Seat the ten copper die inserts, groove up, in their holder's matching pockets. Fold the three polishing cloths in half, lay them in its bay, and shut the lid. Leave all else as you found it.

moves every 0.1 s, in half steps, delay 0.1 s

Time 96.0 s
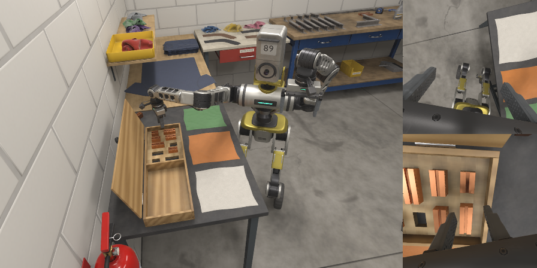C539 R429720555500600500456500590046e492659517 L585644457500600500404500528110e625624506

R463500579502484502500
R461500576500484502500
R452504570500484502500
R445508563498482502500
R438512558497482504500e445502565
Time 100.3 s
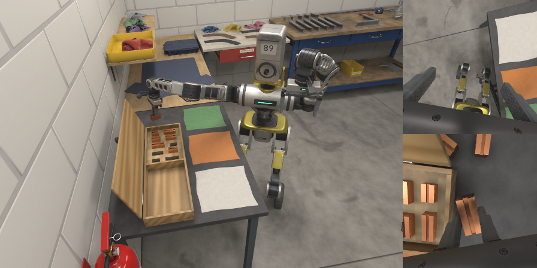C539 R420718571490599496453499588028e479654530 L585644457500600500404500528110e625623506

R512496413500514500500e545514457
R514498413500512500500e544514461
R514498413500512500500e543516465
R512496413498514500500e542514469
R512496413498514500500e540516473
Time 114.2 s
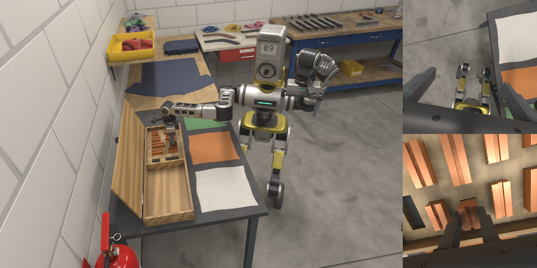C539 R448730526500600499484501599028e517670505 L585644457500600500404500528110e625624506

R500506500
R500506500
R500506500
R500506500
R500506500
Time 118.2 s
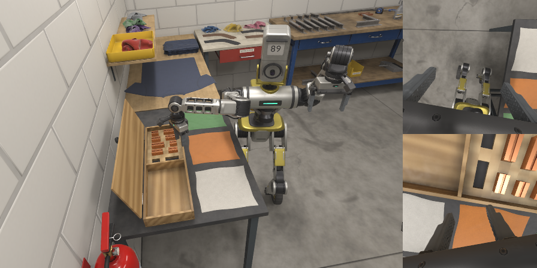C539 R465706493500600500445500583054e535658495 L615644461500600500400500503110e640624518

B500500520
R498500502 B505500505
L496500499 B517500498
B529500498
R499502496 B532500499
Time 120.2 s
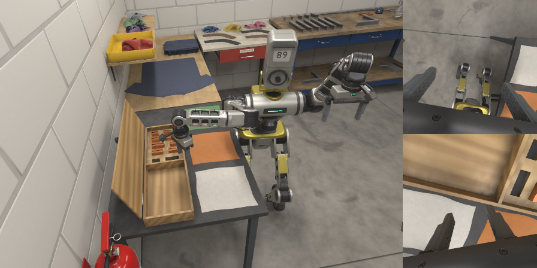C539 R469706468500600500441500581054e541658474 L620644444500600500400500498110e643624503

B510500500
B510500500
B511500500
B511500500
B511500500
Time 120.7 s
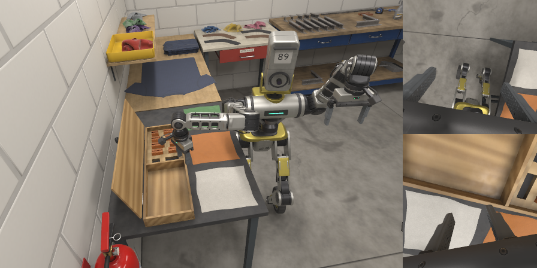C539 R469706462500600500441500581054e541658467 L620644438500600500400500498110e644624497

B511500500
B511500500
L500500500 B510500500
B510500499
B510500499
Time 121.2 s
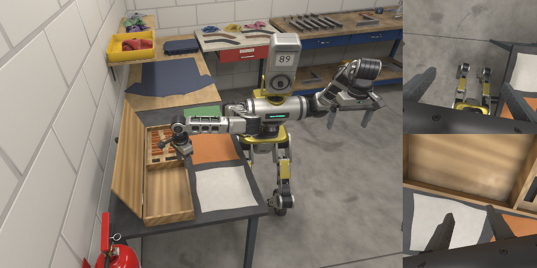C539 R469706457500600500441500581054e541658462 L621644432500600500400500498110e644624492

B509500500
B508500500
B508500500
B508500500
B507500500
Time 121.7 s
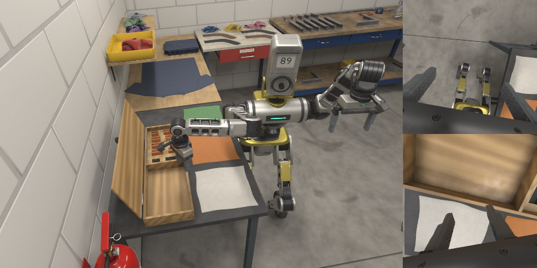C539 R469706452500600500441500581054e541658458 L620644428500600500400500498110e644624487

B506500500
B505500500
B504500500
B503500500
B503500500
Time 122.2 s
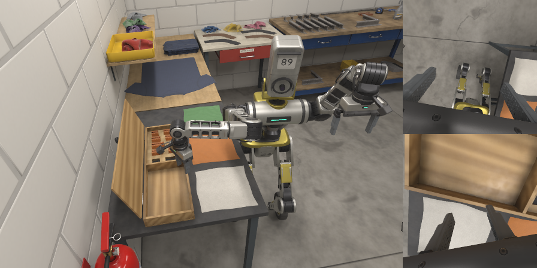C539 R469706449500600500441500581054e541658454 L620644425500600500400500498110e644624484

hold
hold
hold
hold
hold
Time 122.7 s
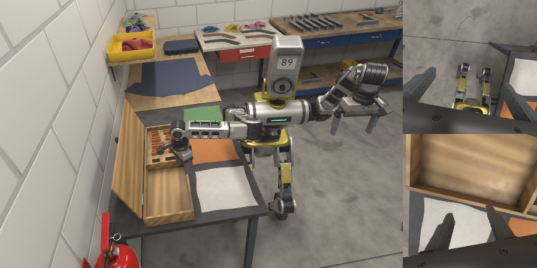C539 R469706449500600500441500581054e541658454 L620644424500600500400500498110e644624483

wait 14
B500500497
B500500493
B500500490
B500500492
B500500502
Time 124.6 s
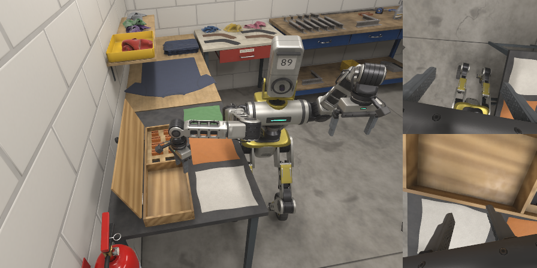C539 R468706451500600500442500582054e540658454 L619644424500600500400500500110e643624482

B500500506
B500500508
hold
hold
hold
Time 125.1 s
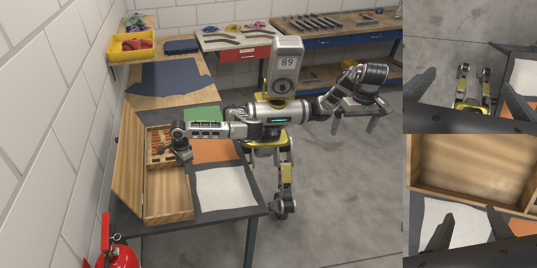C539 R469706449500600500441500581054e541658454 L621644424500600500400500498110e644624483

hold
hold
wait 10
B493500500
B479500500
B467500500
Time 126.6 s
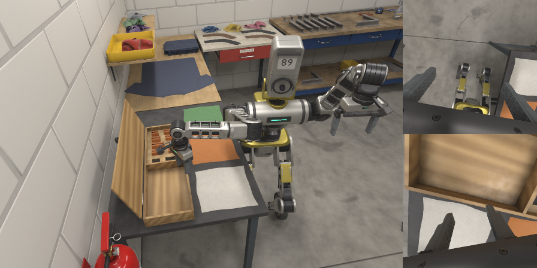C539 R469706450500600501441499581054e541658455 L621644426500600500400500498110e644624484

B465500500
B474500500
B489500500
hold
hold
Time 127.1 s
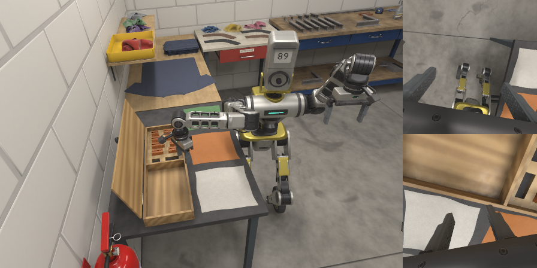C539 R469706464500600500441500581054e541658469 L620644439500600500400500498110e644624499

hold
hold
hold
hold
R500494500 L500494500e500494500
R500480500e500480500 L500480500e500480500
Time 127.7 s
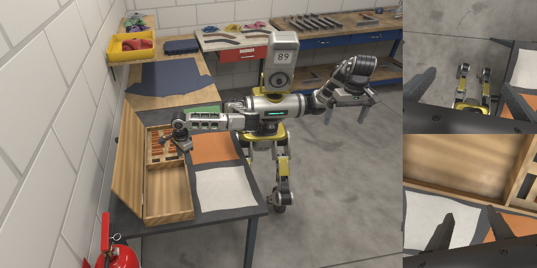C539 R469706464500600500441500581054e541658469 L620644439500600500400500498110e643623498

R500464500e500464500 L500464500e500466500
R500454500e500456500 L500454500e496460497
R500450500e500454502 L500450500e488458500
R500452500e500456502 L500452500e487456502
R500462500e500460498 L500462500e508458500
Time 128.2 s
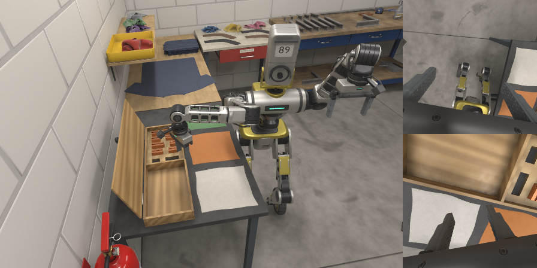C539 R469696464500600500441500581054e541649469 L620634439500600500400500498110e642615498

R500480500e500474498 L500480500e516466501
hold
hold
hold
hold
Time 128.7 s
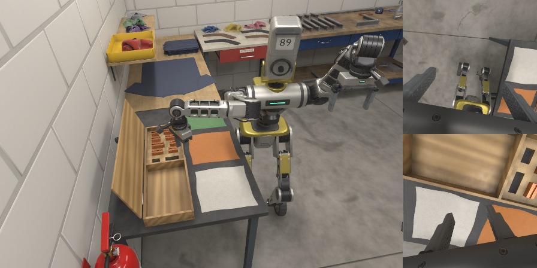C539 R469691464500600500441500581054e541643469 L620629439500600500400500498110e644609498

R498498502500500500496
R487492506498504500500
R473482511496510501500
R454470518493516503500
R441460523491520502500
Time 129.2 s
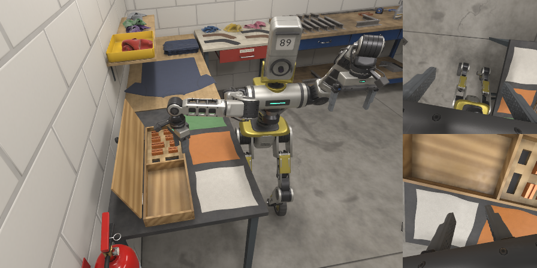C539 R466689465499600499444501583050e538642469 L620629439500600500400500498110e644609498

R434456526489522502500
R432456526489522502500
R432458526491522504500
R432458526491522504500e441472521
R430462524491522502500e438474525
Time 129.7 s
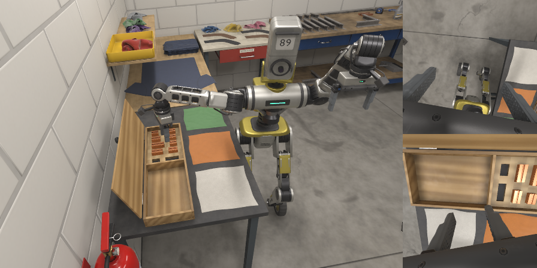C539 R449678472496599491461507592050e522636471 L620629439500600500400500498110e644609498

R428468523491520502500e434480526
R423480520493518503500e432490526
R419488517493518503500e427496529
R417492517494518501500e427500533
R417494517494518501500e426504537
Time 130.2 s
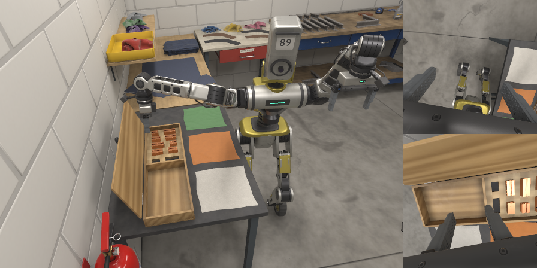C539 R429670478492599485478513597050e504631479 L620629439500600500400500498110e644609498

R418496513495514503500e427506541
R417498509497510504500
R416502501498506502500
R420508495
R436510494
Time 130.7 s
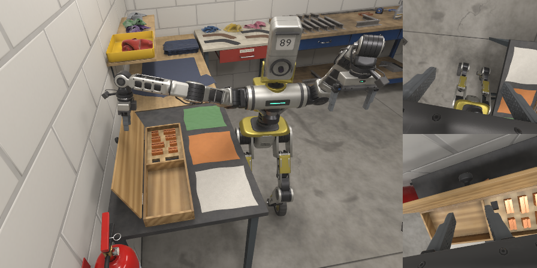C539 R406669481489598483490516598050e482634492 L620629439500600500400500498110e644609498

R456506496
R478502498
hold
hold
R500498498
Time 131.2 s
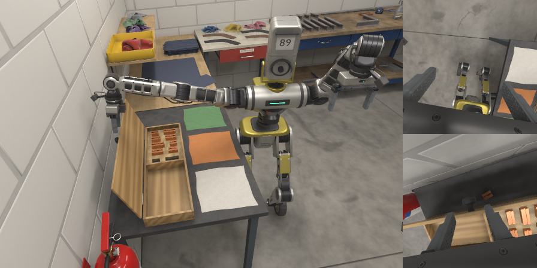C539 R396671480489598482490516598050e469640504 L620629439500600500400500498110e644609498

hold
hold
R500500500500500500494
R498504498
R496508497
R496512497
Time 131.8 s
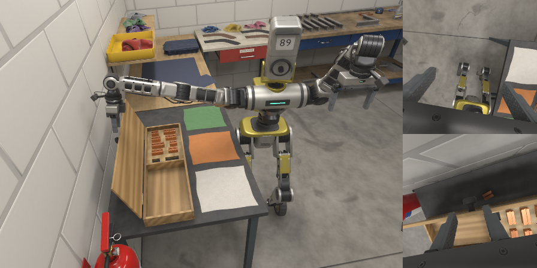C539 R396671480489598482490517598044e469640504 L620629439500600500400500498110e644609498

R498512498
R498510498502498498500
R496510497
R496512499
R496510497
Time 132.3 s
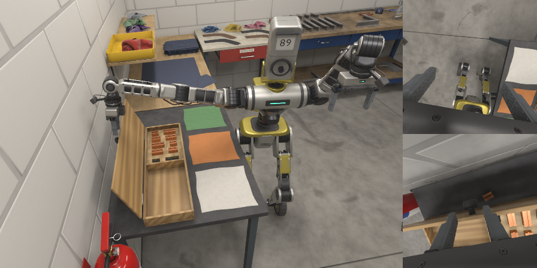C539 R395674479490598483489516598044e467643505 L620629439500600500400500498110e644609498

R499508496
R496510497
R496514497500500498500
R500500500500500500500
hold
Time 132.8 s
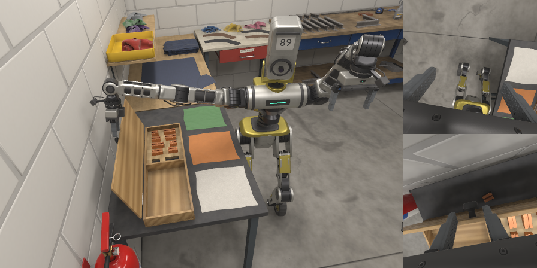C539 R395676479489598484489515598044e467644505 L621629439500600500400500498110e644609498

hold
R500500500
hold
hold
R500502500500500498500
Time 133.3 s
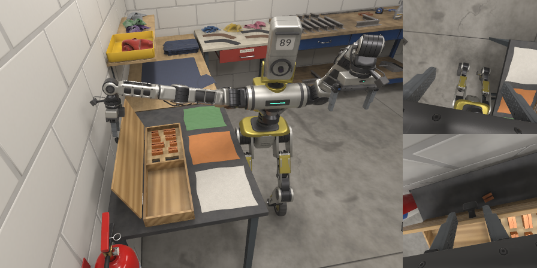C539 R395676479489598484489515598044e467643505 L620629439500600500400500498110e644609498

R498506498
R496510497501500496500
R498512498e481516525
R498512500e495508503
R501510496e499502494
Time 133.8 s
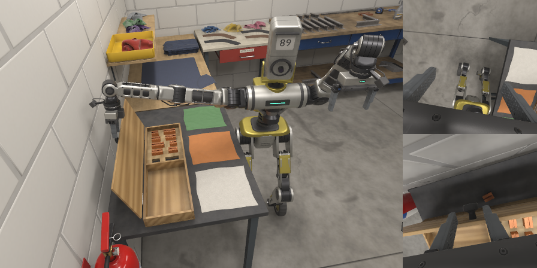C539 R394678479491598484489515598044e464647510 L620629439500600500400500498110e644609498

R500512498500500498500e499506496
R498512498e498506498
R496512499e498506500
R496510497e500508502
R496508499e500508502
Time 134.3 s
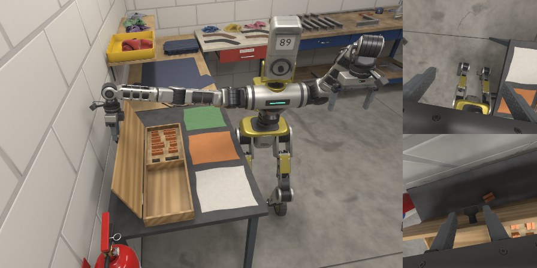C539 R394681478492598484489515598044e463648509 L620629439500600500400500498110e644608498

R498510500e501504496
R498512498e508500491
R499510496e508498487
R500510498e508500481
R500512498e508502481
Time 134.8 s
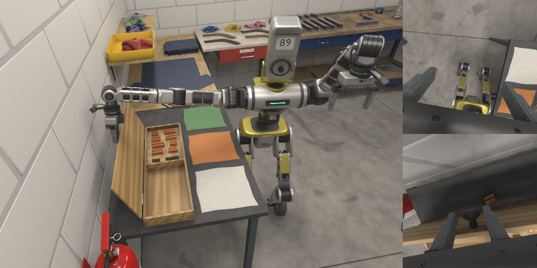C539 R394683477492598484489515598044e464649508 L620629439500600500400500498110e644608498

R500512498e507504487
R498508498e505502495
Re500504500
R500502500
hold
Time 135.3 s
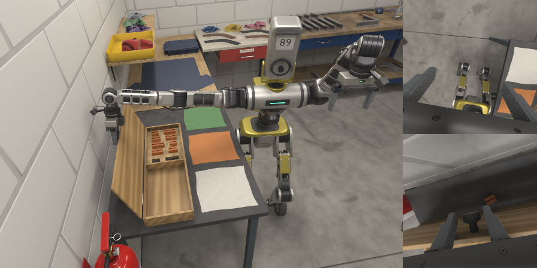C539 R393686477492598484489515598044e465649505 L620629439500600500400500498110e644608498

hold
R500498500500500500495
hold
R500500500500500500495
hold
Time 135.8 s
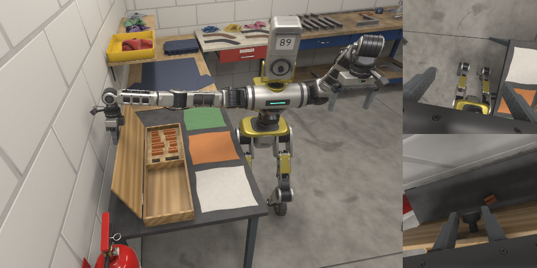C539 R393686477492598484489515598039e465650505 L620629439500600500400500498110e644608498

R500500500500500500495
hold
R500500498500500500495
hold
R500500498498500500495
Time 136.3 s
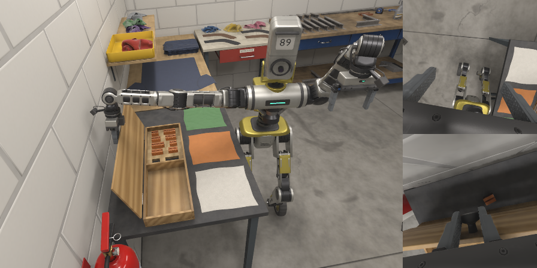C539 R393686477492598484490515598030e465650505 L620629439500600500400500498110e644608498

hold
hold
hold
R505496497
R513494498498498502500
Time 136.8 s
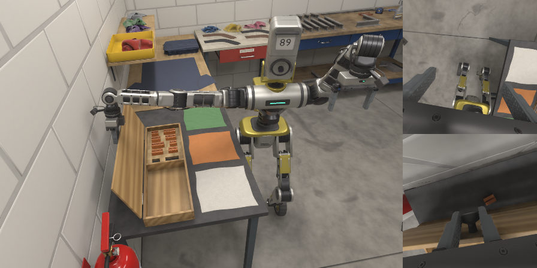C539 R394686477492598484490515598030e466649504 L620629439500600500400500498110e644608498

R520490500
R528488501500498502500
R532488502500498502500e547476456
R538488503500496502500
R544488504500496502500
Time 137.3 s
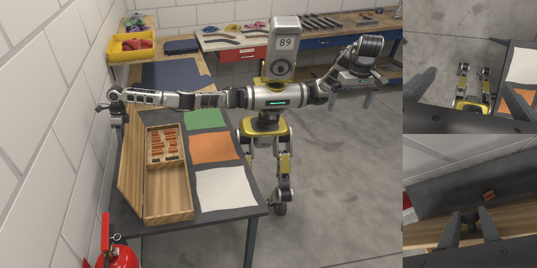C539 R399683478490598483487516598030e474645493 L620629439500600500400500498110e644609498

R548488505499496504500
R552490506499496504500
R554494506500496502500
R556498506500496502500
R558500507500494502500e556486472
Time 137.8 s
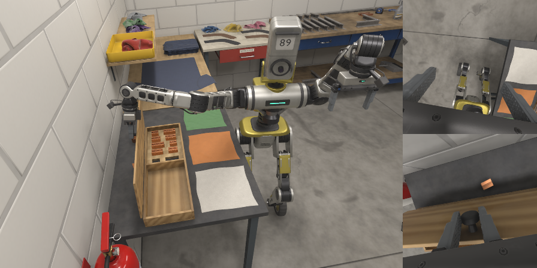C539 R414681480487597482483516597030e491641480 L620629439500600500400500498110e643609498

R557504509500494502500
R555508508500496502500
R553510508500496502500
R553514508502496502500
R553518508502496502500
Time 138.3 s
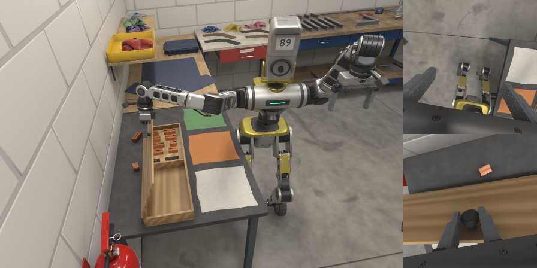C539 R428683483485597482477514596030e506640473 L620629439500600500400500498110e643609498

R550518507502498502500
R530512504
hold
R502498500498500500500
hold
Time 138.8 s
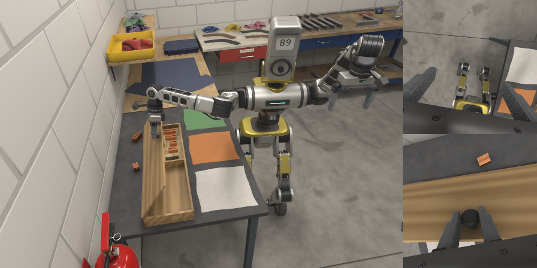C539 R435686484484597483476513596030e512641470 L620629439500600500400500498110e643609498

hold
R520510502500498502500
R540522505501496504500
R548528507501496504500e547508488
R544528506502498502500
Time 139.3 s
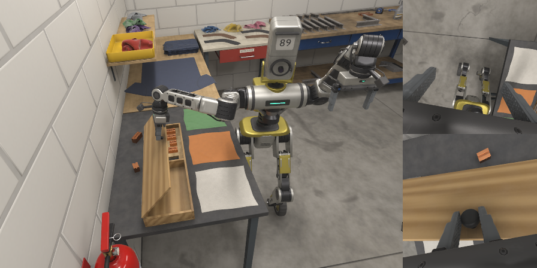C539 R440689484481597483474512596030e517643469 L620629439500600500400500498110e643609498

R542532506502498502500
R541534508503498505500
R539536507503496505500
R537538507
R533538506502498502500
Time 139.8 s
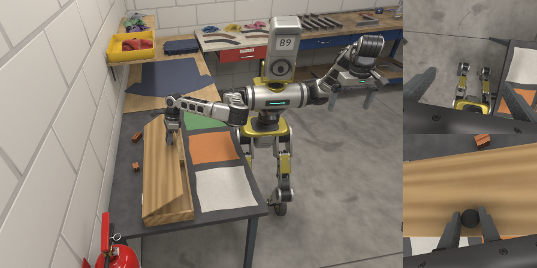C539 R452701486477596485471508595030e530649465 L620629439500600500400500498110e644609498

R528536505504498503500
R526534505504498503500
R524532504
R520532504502500500500
R518528503502500502500
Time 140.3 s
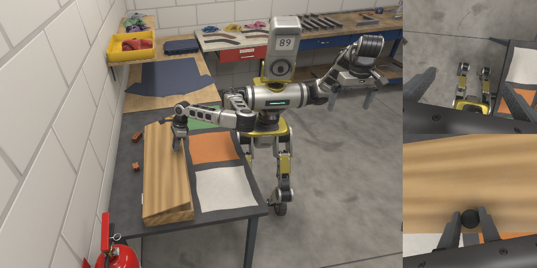C539 R458711487474596487469505595030e537656464 L620629439500600500400500498110e643609498

R516526503502498502500
R514524503502498500500
R512520502502500498500
R510516502502500498500
R508508501
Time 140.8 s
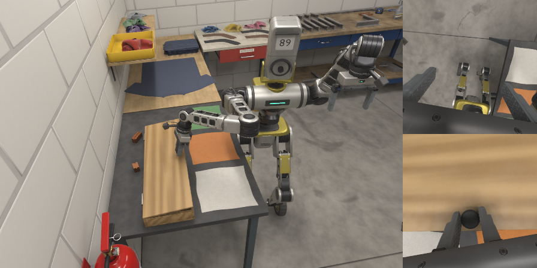C539 R460717488472595488469503595030e540661464 L620629439500600500400500498110e644609498

hold
R506496501
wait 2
R506500501
R508502501500500500500
R508504501
R508504501
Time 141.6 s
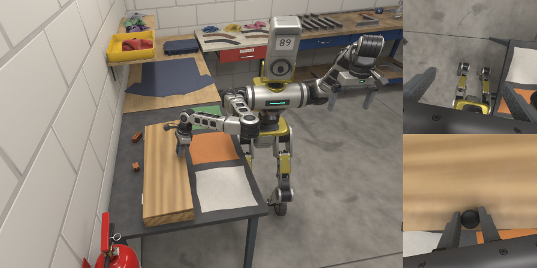C539 R460719488471595488469502595030e541662464 L620629439500600500400500498110e644609498

R508504501
R508504501502500498500
R508502501
R508502501e500494502
R508502501
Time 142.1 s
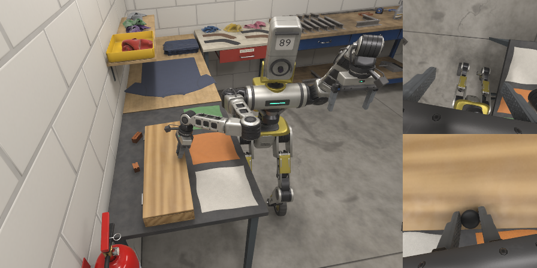C539 R460721488470595489469501595030e542664464 L620629439500600500400500498110e644609498

R508502501
R508502501
R508502501
R508504501500500498500
R508506501
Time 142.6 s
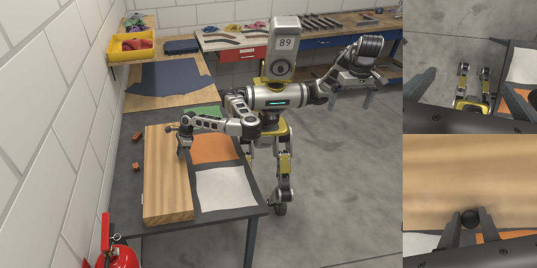C539 R460722488470595489469501595030e543664464 L620629439500600500400500498110e644609498

R504496501500500498500
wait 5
R502496500500500500500
hold
hold
hold
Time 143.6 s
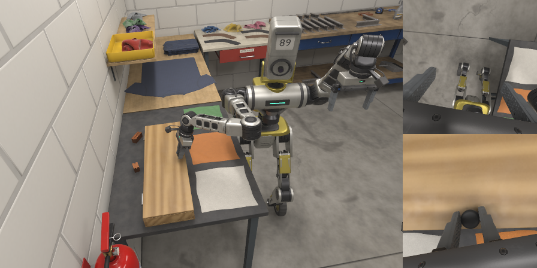C539 R460722488469595489469501595030e543664464 L620629439500600500400500498110e644609498

hold
hold
hold
hold
R500500500500500500517
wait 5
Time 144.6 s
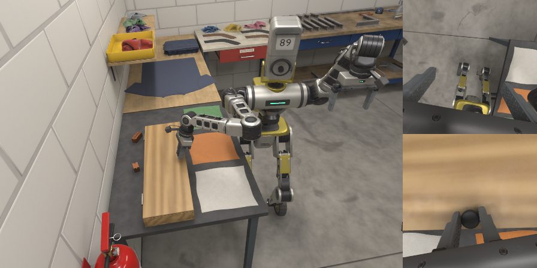C539 R460722488469594489469501595044e543664464 L620629439500600500400500498110e644609498

hold
hold
R507482503501500496500
R513466505
R506458503501506494500
R489462502500514492500
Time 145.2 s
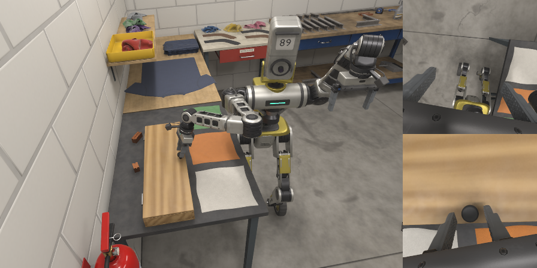C539 R462717488471595490469501595047e543662464 L620629439500600500400500498110e644609498

R470474498498522489500
R456488498498528487500
R450494495499530486500
R450496495499528486497
R452498495498528487500
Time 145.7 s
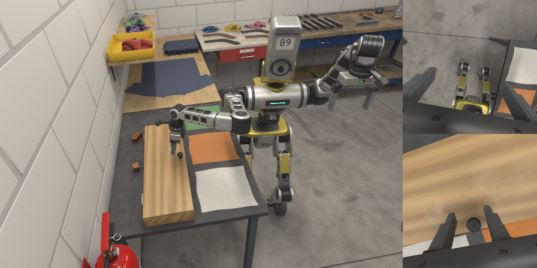C539 R452712488481598494492505600046e532657463 L620629439500600500400500498110e644609498

R454500497498530489500
R456504498497532493500
R455508500499532496500
R457508500499532496500
R457508500499532496500
